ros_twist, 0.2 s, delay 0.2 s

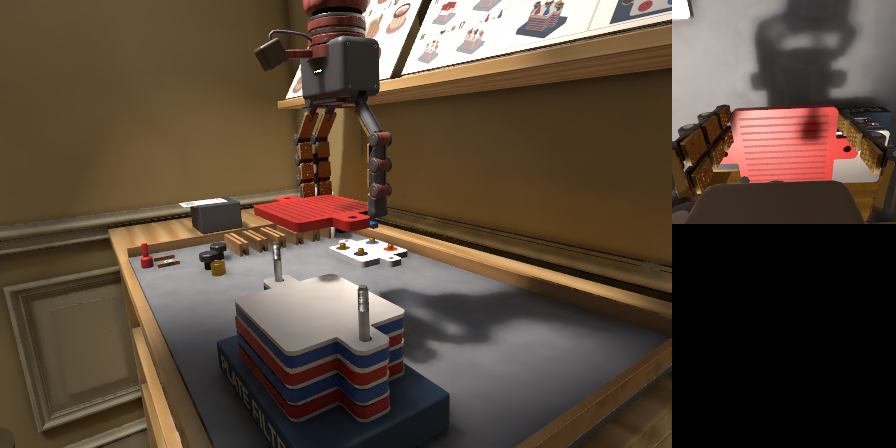R 546 130 165, 0 1 -100, 16 -99 -1, 119. Camera 350 -313 252, 38 90 -23, 92 -39 -4

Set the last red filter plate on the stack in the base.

twist: {linear: {x: -0.051, y: -0.206, z: -0.008}, angular: {x: 0.00, y: 0.00, z: 0.00}}
gripper: {position: 0.110}
